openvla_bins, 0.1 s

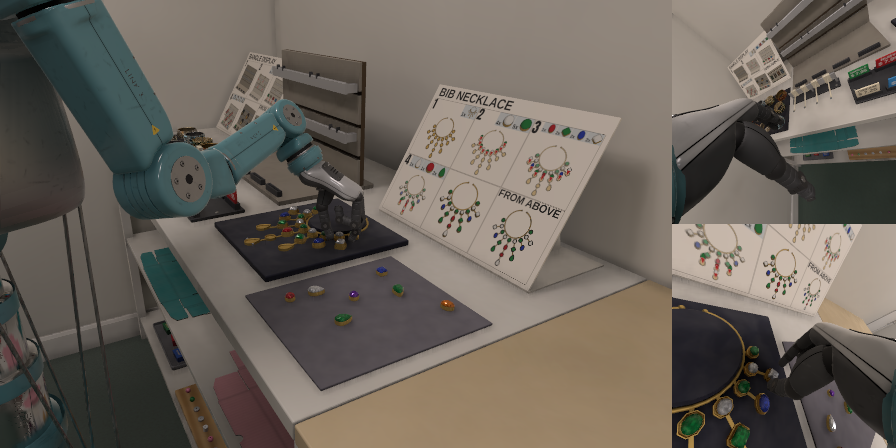R 10 17 943, 0 92 39, 96 11 -25, 15, tips 15 26 125, 15 67 126, 7 45 68. L -602 -273 1109, 0 92 39, -51 33 -80, 96, tips 15 12 123, 21 -106 124, 4 -106 125. Base. Camera 418, 0 -92 -39

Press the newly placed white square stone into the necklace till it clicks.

132 127 126 128 128 128 38 128 128 128 128 128 128 128 128 128 128 128 128 128 128 128 255 128 128 128 128 128 128 128 128 128 128 128 128
